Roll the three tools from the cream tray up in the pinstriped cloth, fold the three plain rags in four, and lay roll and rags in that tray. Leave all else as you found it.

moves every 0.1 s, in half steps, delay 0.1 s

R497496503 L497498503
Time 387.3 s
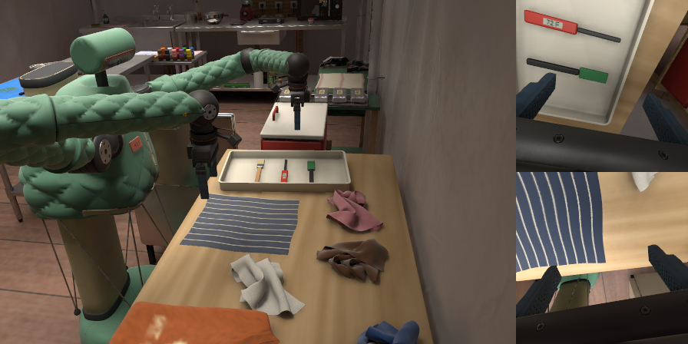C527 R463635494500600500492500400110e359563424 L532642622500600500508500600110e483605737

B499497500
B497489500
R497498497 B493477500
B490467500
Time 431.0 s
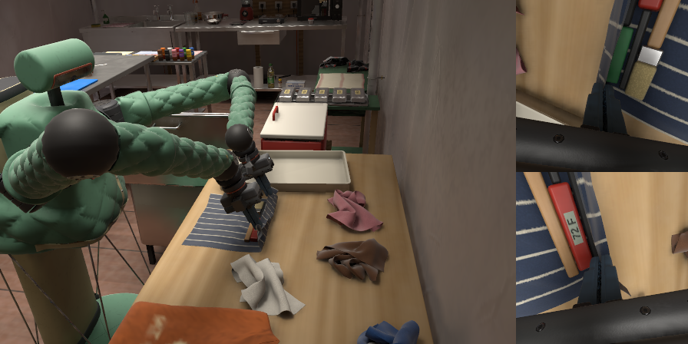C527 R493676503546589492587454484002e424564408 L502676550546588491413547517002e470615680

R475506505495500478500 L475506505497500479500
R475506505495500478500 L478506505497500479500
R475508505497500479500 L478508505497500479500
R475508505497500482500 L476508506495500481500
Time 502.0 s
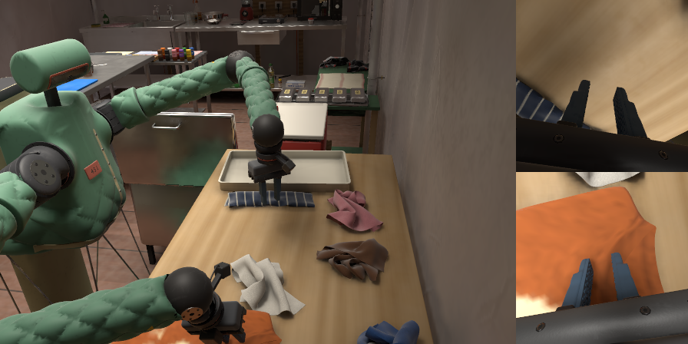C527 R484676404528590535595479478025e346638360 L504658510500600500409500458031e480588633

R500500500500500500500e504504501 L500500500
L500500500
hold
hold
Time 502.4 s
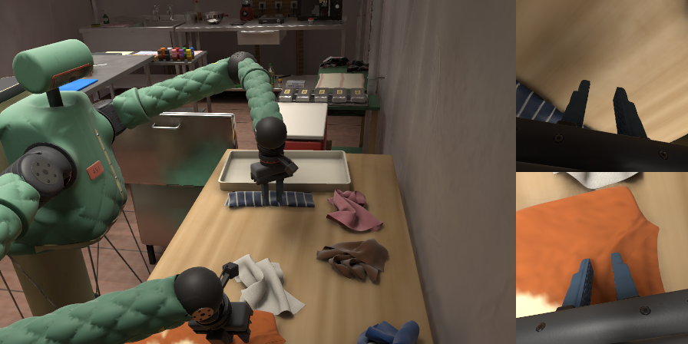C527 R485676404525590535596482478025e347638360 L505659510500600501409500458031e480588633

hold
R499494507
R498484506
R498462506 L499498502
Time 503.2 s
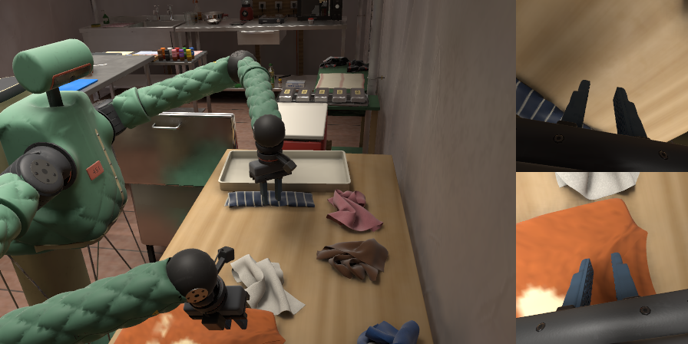C527 R484665404526591533596480479024e348638360 L504658510500600500409500458031e480587634

R517480517481500513500
R533488530476500516500
R542490540475500518500
R548488548475500518500
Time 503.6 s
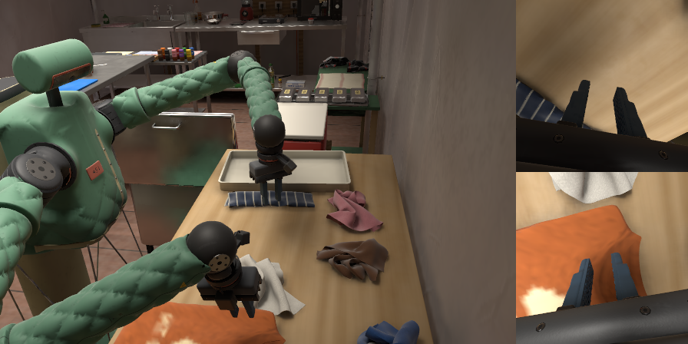C527 R491662409516597519597488481024e369651364 L504658510500600500409500458031e480588633

R550488552476500516497
R549490551476500516500e617506540
R548494548477500515500e604474535
R544496541485502508500e572468523
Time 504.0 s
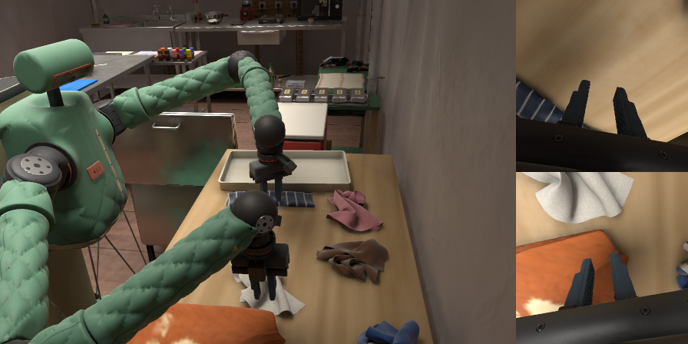C527 R502661420503600502598497482021e393652372 L504658510500600500409500458031e480587633

R539504540e553470518
R539512538e543470515
R539518538e546482520
R540524539
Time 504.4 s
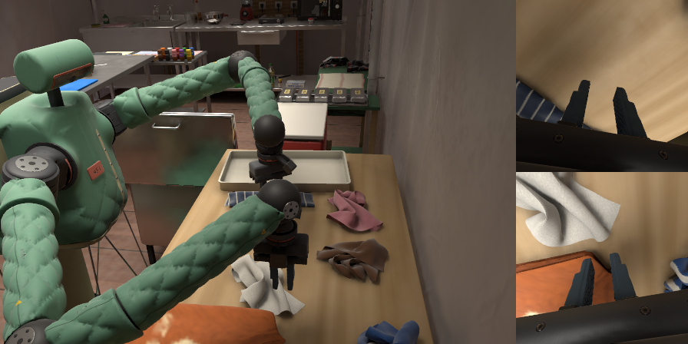C527 R511664428502600499598498481021e402646375 L504658510500600500409500458031e480587633

R542530540501502498500
R536532535
R530528530
R519518521
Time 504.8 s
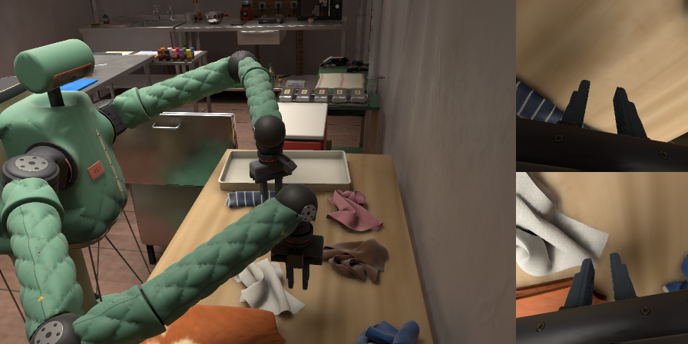C527 R519671435502600500598498481021e410649380 L504658510500600500409500458031e480587633

R510510513
R504504508
hold
R499496502
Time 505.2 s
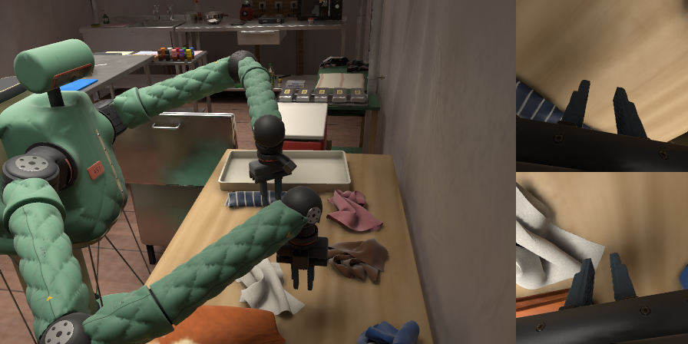C527 R521673437502600500598498481021e411650381 L504658510500600500409500458031e480587633

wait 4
R497496500
hold
hold
hold
Re507494504
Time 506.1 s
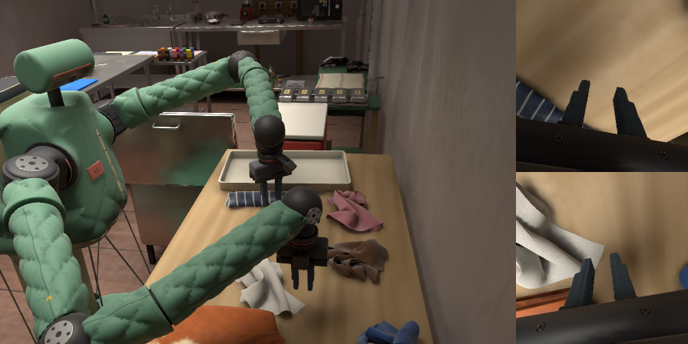C527 R521673436502600500598498481021e411650381 L504658510500600500409500458031e480587633

Re503474497
Re504460495
Re504458495
Re503464497
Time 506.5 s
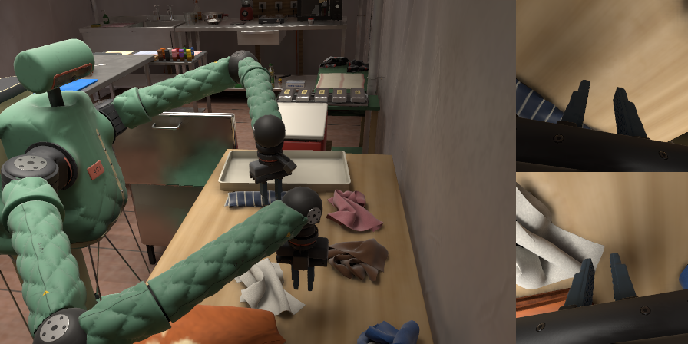C527 R521673436502600499598498481021e410642379 L504658510500600500409500458031e480587633

Re506460499
Re506458499
Re503466500
Re504464501
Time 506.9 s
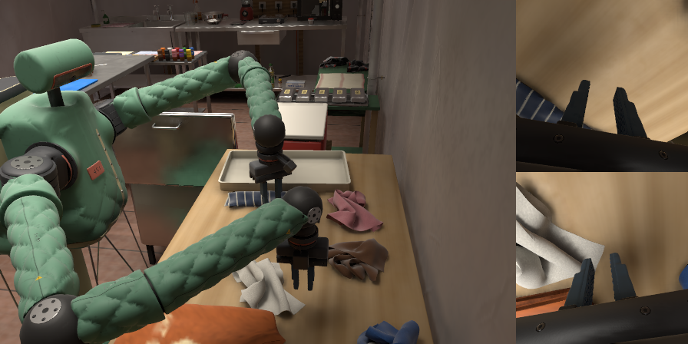C527 R521673436502600499598498481021e409635377 L504658510500600500409500458031e480587633

R497494503e507460501
Re507466504 Le505518491
Re509464505 Le505510491
Re506460505
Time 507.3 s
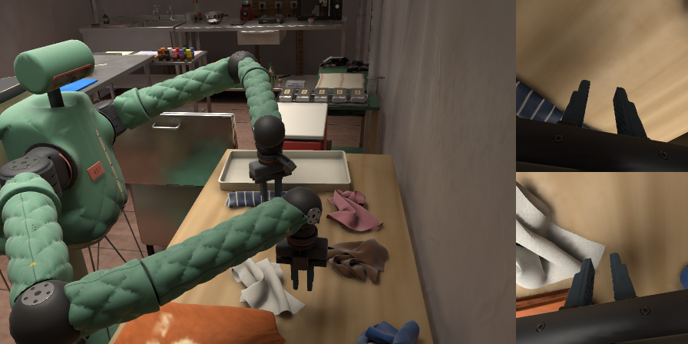C527 R521673436502600500598498481021e408624377 L504658510500600500409500458031e480587633

Re508462506
Re509466508
Re512462510
Re509460510
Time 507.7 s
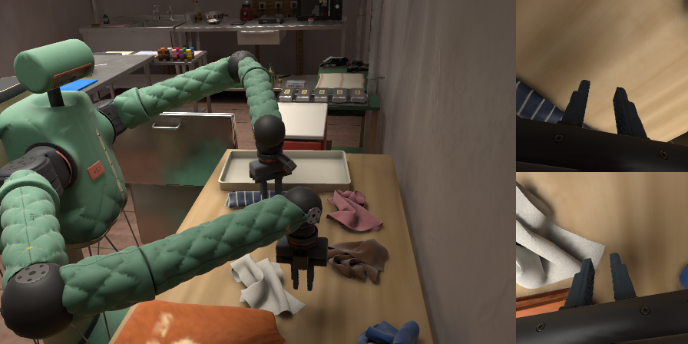C527 R521673436502600500598498481021e407614377 L504658510500600500409500458031e480587633

Re511460512
Re511464512
Re513464513
hold
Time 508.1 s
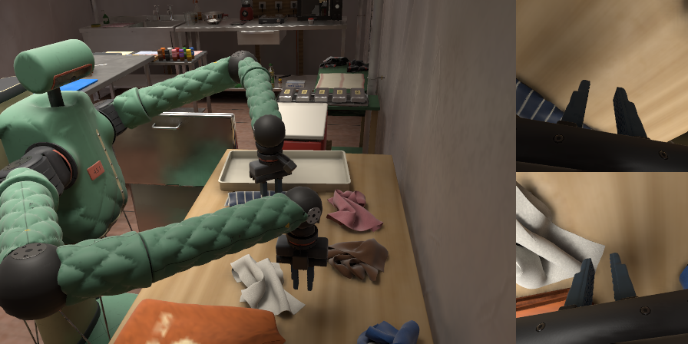C527 R521673436502600500598498481021e407607378 L504658510500600500409500458031e480587633

hold
hold
R499500502
R499506502
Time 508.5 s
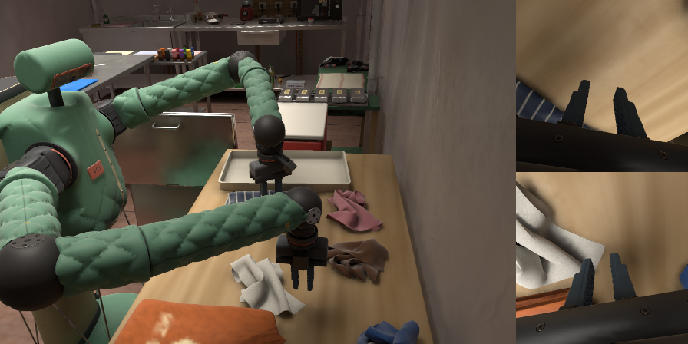C527 R521673436502600500598498481021e407605378 L504658510500600500409500458031e480587633

R499514502
R499522502500500503500
R499530502e522512511
R499536502e522512511
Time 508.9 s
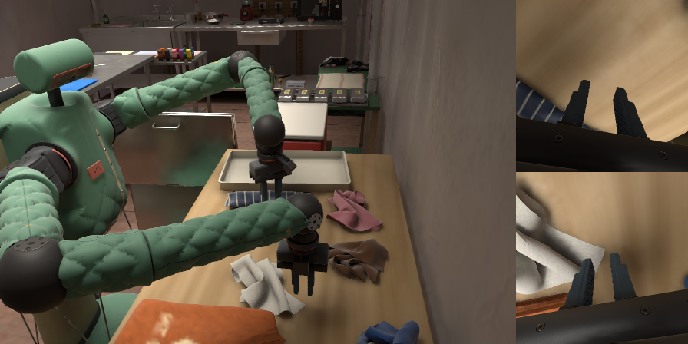C527 R521678436501600500598499481021e408606379 L504658510500600500409500458031e480587633

R499532502
R499526502500500500500
R499518502
R497510503
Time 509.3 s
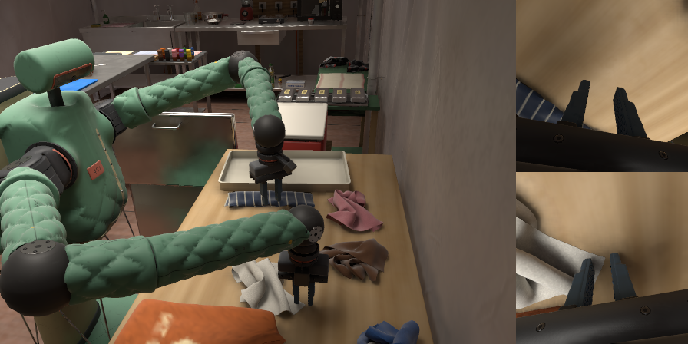C527 R521684436501600500598499481021e409608379 L504658510500600500409500458031e480587633

R497502503
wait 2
R499496502
R499500502
R499502502
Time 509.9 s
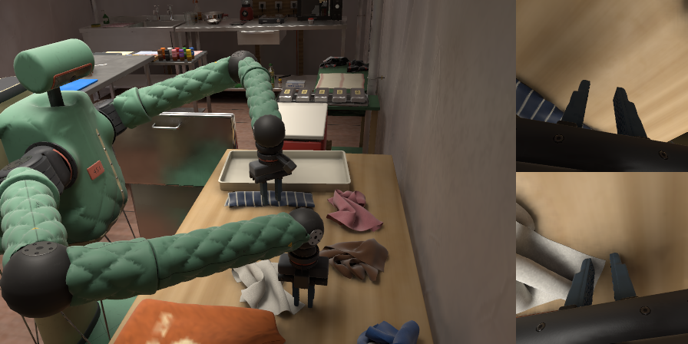C527 R521686436501600500598499481021e409609379 L504658510500600500409500458031e480587633

R499502502
R499504502
hold
R499502502500500500495
R497502503
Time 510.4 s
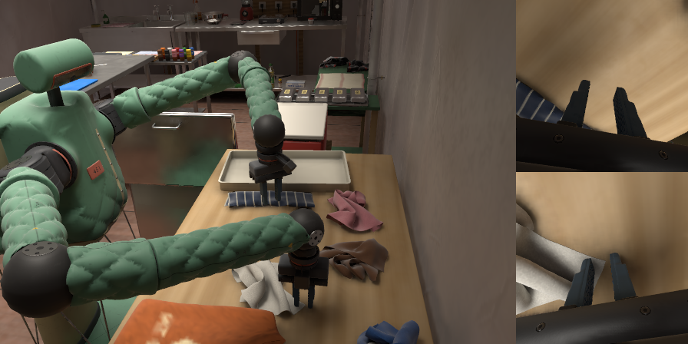C527 R521686436501600500598500481021e409609379 L504658510500600500409500458031e480587633

R496502502500500500493
R496502502
R496502502500500500496
R495502503
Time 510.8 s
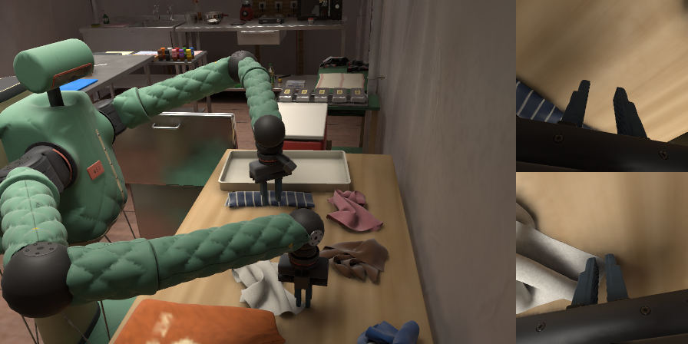C527 R521686436500600500598500481004e409609379 L504658510500600500409500458031e480587633

R495502503500500500495
R493502502
hold
hold
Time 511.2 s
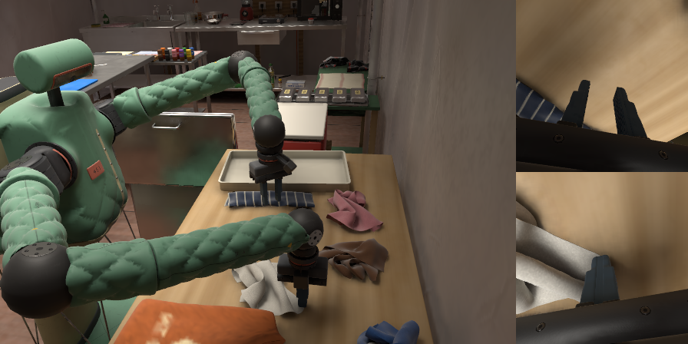C527 R520686436500600500598500481000e409609379 L504658510500600500409500458031e480587633

R496502502
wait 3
R497498500
R494498501
R494494501
R494490501499500502514
R490490502
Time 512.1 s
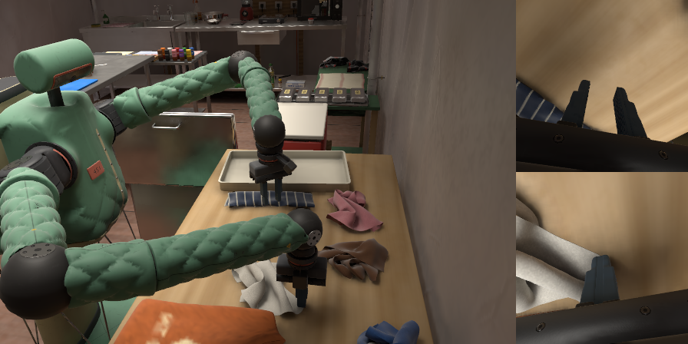C527 R520686436500600500598500481000e408609378 L504658510500600500409500458031e480587633

R486490504500500500527
R485492503
R485494503500500500505
R492500504
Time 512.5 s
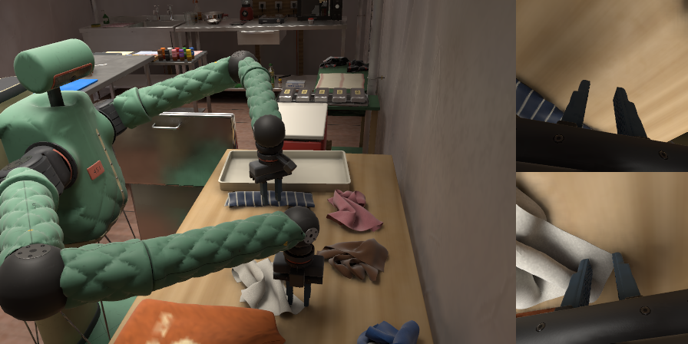C527 R517685436500600500598500481029e406609377 L504658510500600500409500458031e480587633

R497504503
R497504503
R497502503
hold
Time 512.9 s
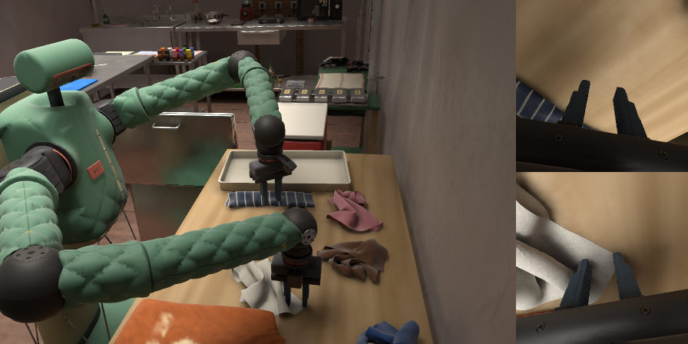C527 R517686437499600500598501481029e407610377 L504658510500600500409500458031e480587633

hold
hold
hold
R499498502
R500498503
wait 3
